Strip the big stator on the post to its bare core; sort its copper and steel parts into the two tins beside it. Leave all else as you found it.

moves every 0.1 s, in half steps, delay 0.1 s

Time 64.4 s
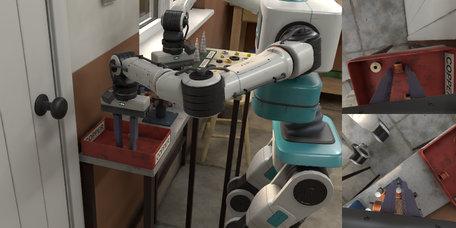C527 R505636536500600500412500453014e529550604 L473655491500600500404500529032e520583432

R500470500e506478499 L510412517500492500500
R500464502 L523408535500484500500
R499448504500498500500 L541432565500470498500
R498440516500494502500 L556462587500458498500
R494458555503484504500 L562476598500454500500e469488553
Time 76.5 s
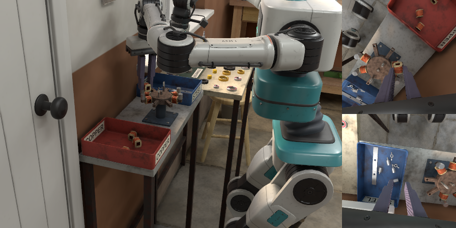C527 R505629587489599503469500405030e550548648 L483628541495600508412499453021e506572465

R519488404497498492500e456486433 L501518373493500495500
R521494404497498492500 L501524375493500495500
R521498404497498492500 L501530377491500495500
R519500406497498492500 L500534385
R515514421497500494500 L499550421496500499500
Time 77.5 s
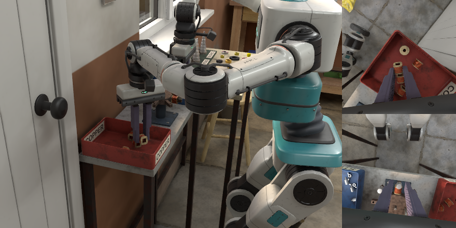C527 R514634547500600501471501404030e532549617 L483650495500600500412500453021e521581430

R500518502e498504498 L500522500
Re500498498
L500500502
hold
R498498500500500500470 L500500500500500500511
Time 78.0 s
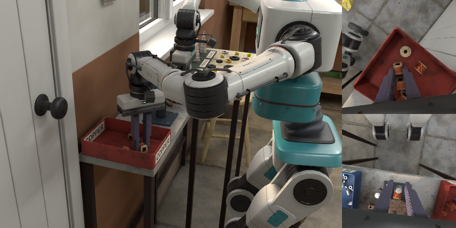C527 R514638547500600500471500404030e532550617 L483656495500600500412500453021e521583431

hold
R500500500
hold
hold
hold
L500496500
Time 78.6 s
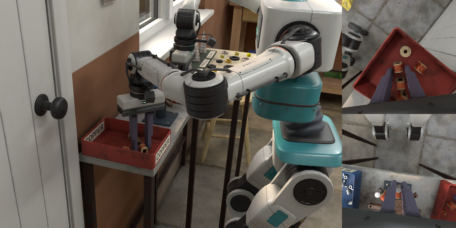C527 R514638547500600500471500404014e532550617 L483656495500600500412500453032e521583431

R500496500 L500480500
R500490500 L500462500
R500480500 L500440502
R500472500 L503424506500498500500
R500466500 L513426524500490500500
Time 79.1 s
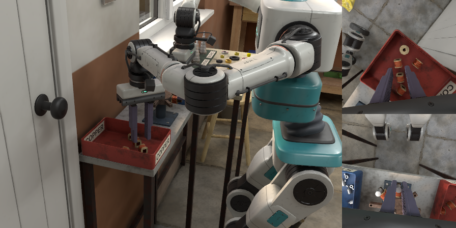C527 R514635547500600500471500404014e532550617 L483646495500600500412500452032e521580430

R501466504 L522438545500482500500
R493468525500500502500 L531456562500474500500
R485472555501500504500 L538472573500468498500e468484549
R476484586503500506500e532492568 L541482577500466498500
R466498608503498510500e541492579 L541482577500468500500
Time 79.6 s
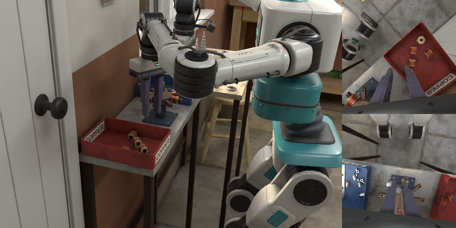C527 R511627555497600500471500404014e535546623 L491633510500600500425500434032e515575438

R464508618503500510500 L541484579500468500500
R466512620503500510500 L541488579502466500500
R466518618506500511500 L539492579502464500500
R466524616506500511500 L541494579500466500500
R467530614505500509500e550522558 L541498577500466500500
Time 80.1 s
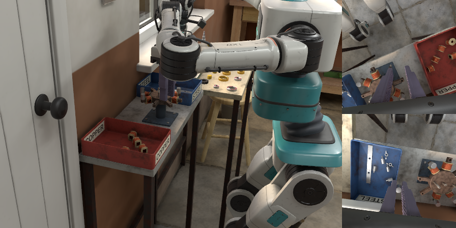C527 R502630587487599503471500404014e549548646 L502629532500600500450500414032e508572456

R468536605503500510500e547520548 L538504573502468500500
R478550574503500508500 L530518556502476500500
R487566540 L519532536502484500500
R494572515503500504500 L508538517502492498500
R498570502 L503538504
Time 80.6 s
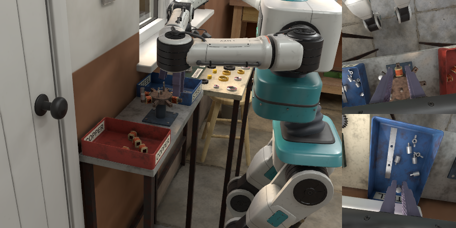C527 R496644608482598505471500404014e558556657 L511634548500600500471500404032e505574473

R500554498 L500532500
R500538500 L500528500
R500520500 L500516500
hold
R500500500
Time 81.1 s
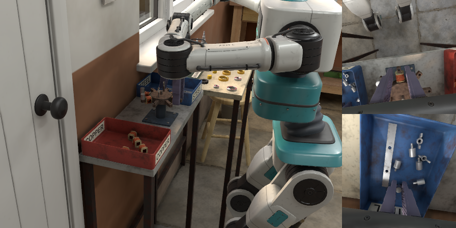C527 R496655608481598506472500404014e556562656 L511641548500600500471500404032e505578473

hold
R500500500500500500516 L500500500500500500468
hold
hold
hold
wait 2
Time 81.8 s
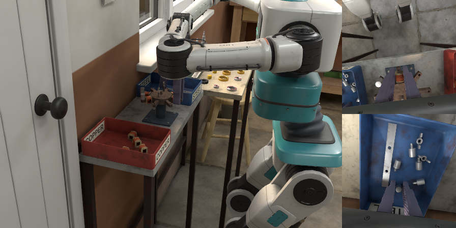C527 R496655608481598506472500404029e556562656 L511641548500600500471500404021e505578473

hold
L506500499
L514500496
L527500492500500500500
L537500489
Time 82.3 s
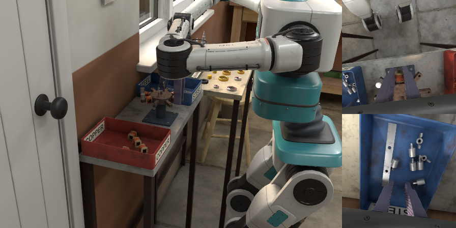C527 R496655608481598506472500404030e556562656 L512641547500600500471500404021e505578472

L539500489
R500498500 L537500489
R500482500 L529500492
R500464500 L520496495
R502444498 L507474493e499482494
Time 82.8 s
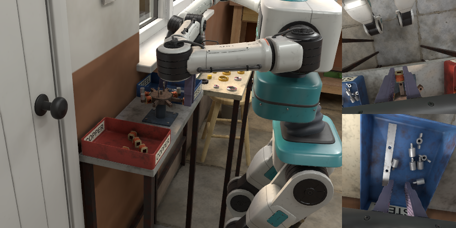C527 R496654608481598506472500404030e556561656 L521641545500600500471500404021e505579471

R501430496500500498500 L492454489e499470490
R497428478 L459460467e503476461
R494436458499500496500 L428478443e509490432
R487450437499500496500 L412492429e514492425
R484468426499500496500e455476450 L409500426
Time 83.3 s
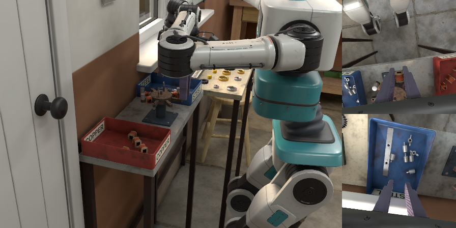C527 R495636603482598505472500404030e556553655 L513633538500600500471500404021e506574463

R481474422497500496500 L407502428
R477474422497502496500 L409504428
R475478423499500496500 L409506428
R471480421499500496500 L409506428
R467486422497500496500 L409506428
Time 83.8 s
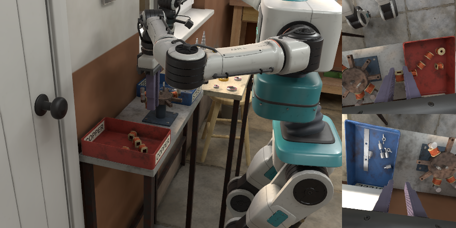C527 R489628582486599505471500404030e543549639 L488633517501600500471501404021e511574446

R465492424497500496500 L409506428
R464498426497500496500 L412512431
R464504430497500496500e470508425 L421522438
R471520451 L448542459
R482534474 L477562483
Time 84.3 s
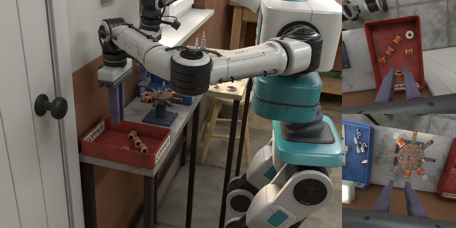C527 R480626561491600503471500404030e532550618 L464637498501600500471501404021e513575442

R493538491 L496568499e502522500
R498536498 L500564502e502516500
R500532500 L500552502e502520502
R500526500 L500538502e502518502
R500514500 L500520502
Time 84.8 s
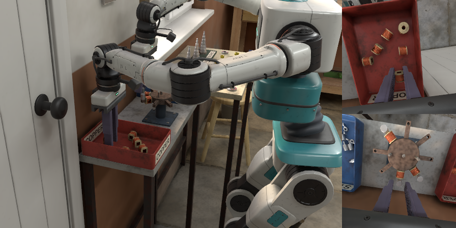C527 R478636558490599503471500404030e530555614 L461653496500600500471500404021e513581442

hold
hold
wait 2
R500500500500500498470 L500500500500500500511
hold
R500500500
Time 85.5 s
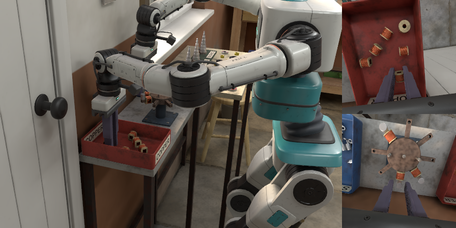C527 R478638558491600503471500404030e529556614 L461656496500600500471500404021e513583443

hold
hold
hold
R500496500 L500488500
R500490500 L500464500
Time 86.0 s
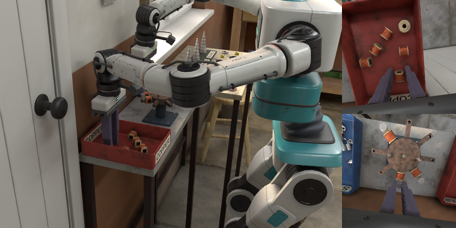C527 R478638558491600503471500404014e529556614 L461656496500600500471500404032e513583443

R500484500 L502438502
R500474500 L505416509500500502500
R500468500 L510416529501500504500
R500466500 L520436560501500506500
R506472513500500502500 L528460583503500508500e486480528
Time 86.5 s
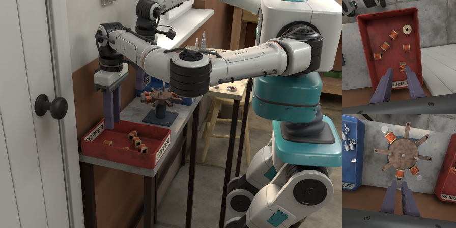C527 R478632558491600503471500404014e530554614 L462637500498600501471500404032e513576442

R520478540 L529472595503500510500
R532488570501500504500 L532478599504500512500
R543502593503500504500e543482593 L532480599504500512500
R551514606503500504500e554488600 L532482599503500510500
R554520610503500506500 L530486599503500510500
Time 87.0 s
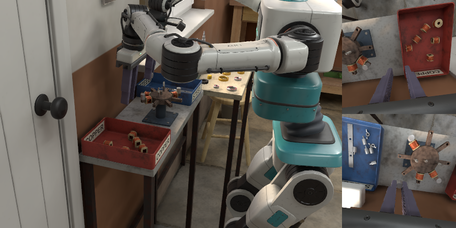C527 R485629574487599504471499404014e537549629 L471630527487599503471500404032e508572454

R551522608503500506500 L532490599504500512500
R551524606503500504500 L532492599506500511500
R545536589503500504500 L528504589505500509500
R528556559 L522524570503500508500
R514570530e510524515 L514538544503502506500e499512535
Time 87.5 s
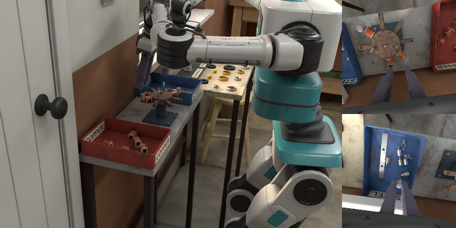C527 R499637602481598505471499404014e556553654 L479629553478597506471500404032e505572473

R506572511502500500500 L505544520
R500562500 L501542504
R500548498 L500538498500500500500
R500530500 L500526498
hold
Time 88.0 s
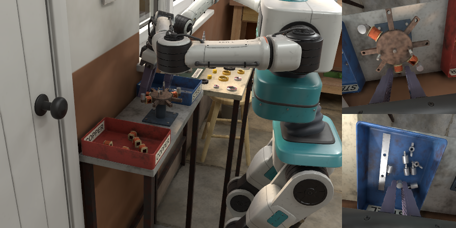C527 R500654604481598506471500404014e555560655 L480640557476597507471500404032e505576477

L500502500
L500500500
R500500500
R500500500500500500516 L500498500500500500468
hold
L500500500
hold
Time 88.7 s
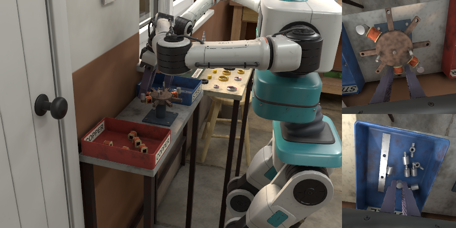C527 R500655604481598506471500404014e555561656 L480641557476597507471500404022e505577477

hold
hold
L496500501
L490500503
L479500507
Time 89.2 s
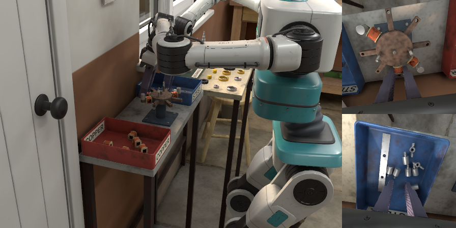C527 R500654604481598506471500404030e555561656 L480641557476597507471500404021e505577477

L467500511
R500492500 L463500511
R500474500 L463500511
R500454500 L469500508
R500438498 L477500507
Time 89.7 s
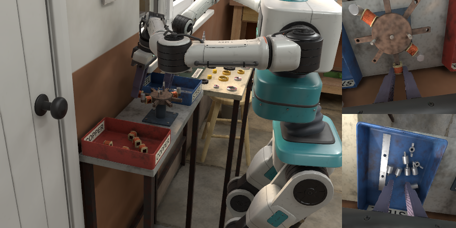C527 R500652604481598506471500404030e556559656 L473641559477597507471500404021e505577481

R502430488502494498500 L486488502
R510430468501482494500 L493464495
R515440447503472492500e482464474 L492456471e500472474
R519458433503466490500e469468462 L483472432500500498500e498480440
R522468422502462488500 L474492401499500496500e502498415
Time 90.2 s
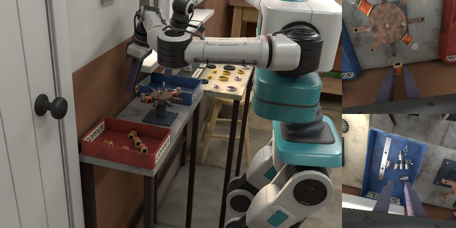C527 R502634598484599505483502401030e556551654 L468635557476597507471500404021e505574480

R521472420502460488500 L473502391499500494500e508506410
R524476422501458490500 L473506389e512500414
R526480422498458488500 L471506389497500496500
R523486420498458488500 L471510393
R523498420499460490500 L474520401497500496500
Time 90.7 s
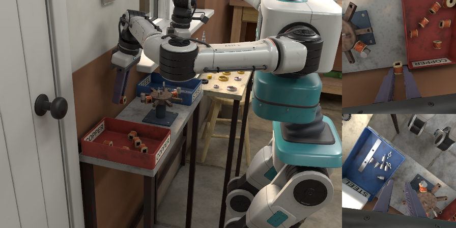C527 R508627576494600502522503403030e546547641 L461634528479598507471500404021e507574456

R519512435499466492500 L479534422
R513526460497478494500e475512467 L488554459
R505536481497490496500e486514486 L496566488
R501540494 L500566500
R500534498 L500556502500498500500
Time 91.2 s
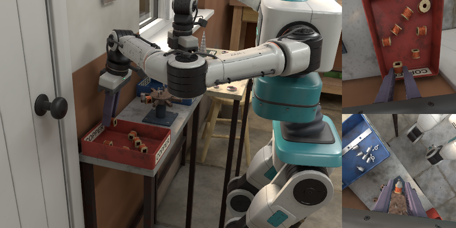C527 R512631561501600500547500412030e538549630 L456646511481598506471500404021e512579446

R500528500 L500542500
R500520502 L500528500
hold
hold
hold
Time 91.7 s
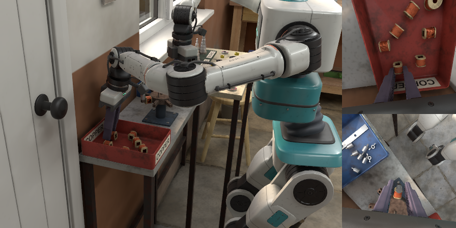C527 R512638561500600500547500412030e536552630 L456656512481598505471500404021e512584446

L500500500
R500500500500500500470 L500500500500500500511
hold
hold
hold
hold
